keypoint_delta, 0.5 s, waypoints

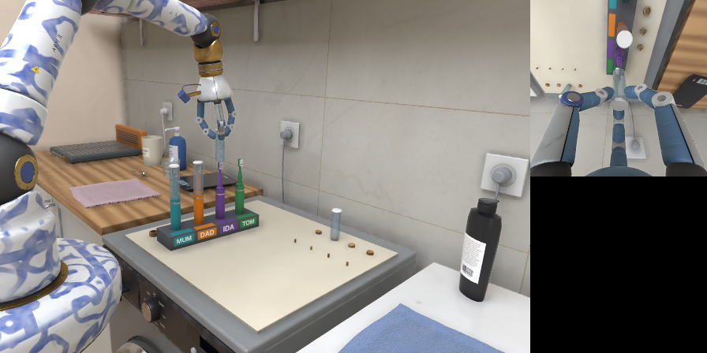R -111 166 1021, 12 98 13, -27 -9 96, 18, tips 0 -16 145, 15 9 146, -15 9 144. Base. Camera 441, 1 26 97, 100 -3 0

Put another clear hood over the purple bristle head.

R500546500501500496498499505t500528482i464478467m533482476 B500500500
